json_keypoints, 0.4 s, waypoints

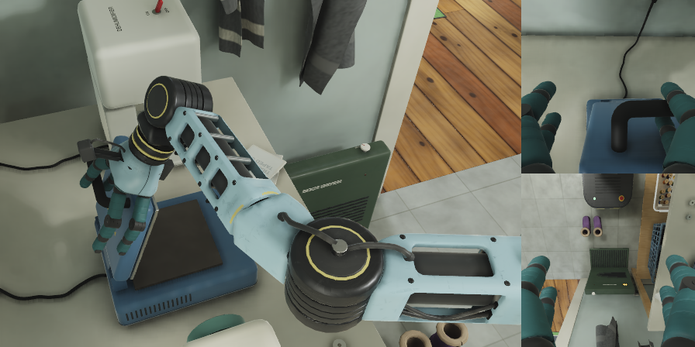R 285 4 484, 0 0 -100, 0 100 0, 112, tips 19 -66 131, 19 66 131, -19 66 131, -19 -66 131. L 469 697 265, 5 55 -83, 100 -3 4, 104, tips 19 60 131, 19 -60 131, -19 -60 131, -19 61 131. Camera -97 702 927, 62 -28 -73, -37 -93 4
{"right": {"points": [285.6, 3.9, 603.5, 285.2, -62.3, 483.7, 285.3, 69.4, 483.3], "thumb": [18.6, -65.8, 131.2], "index": [18.6, 65.7, 131.2], "middle": [-18.6, 65.7, 131.2], "ring": [-18.6, -65.7, 131.2]}, "left": {"points": [463.5, 630.6, 365.4, 531.4, 695.1, 268.0, 407.4, 698.4, 262.9], "thumb": [18.7, 60.4, 131.4], "index": [18.6, -60.0, 131.5], "middle": [-18.6, -60.3, 130.9], "ring": [-18.6, 60.8, 130.8]}}

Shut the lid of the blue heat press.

{"right": {"points": [285.5, 3.5, 603.5, 285.3, -62.6, 483.6, 285.2, 69.1, 483.4]}, "left": {"points": [464.1, 552.1, 337.7, 531.2, 628.3, 248.9, 408.1, 632.2, 244.7], "thumb": [17.7, 59.4, 130.2], "index": [18.6, -59.6, 131.5], "ring": [-18.6, 60.7, 130.8]}}
